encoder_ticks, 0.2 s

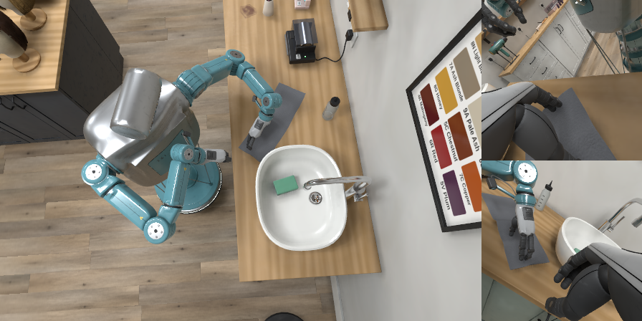R joints 89 4 -78 125 54 -89 78, 312 116 1046, -7 12 -99, 76 65 2, 25, tips 15 26 124, 21 66 125, 4 67 125. L joints -9 59 15 118 97 -81 -63, 328 331 896, 1 -5 -100, -17 98 -5, 96, tips 16 8 123, 21 -104 125, 4 -107 125. Torso joints 304. Camera 671 -85 2260, -22 20 -95, 75 66 -4
3065,2095,1163,3470,2662,1040,2934,25,15,26,124,21,66,125,4,67,125,1945,2714,2215,3388,3148,1125,1331,96,16,8,123,21,-104,125,4,-107,125,304

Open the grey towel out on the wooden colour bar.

3065,2095,1163,3469,2662,1040,2933,25,15,26,124,21,67,125,4,67,125,1943,2711,2214,3385,3150,1125,1326,96,17,7,123,21,-106,124,4,-107,125,304
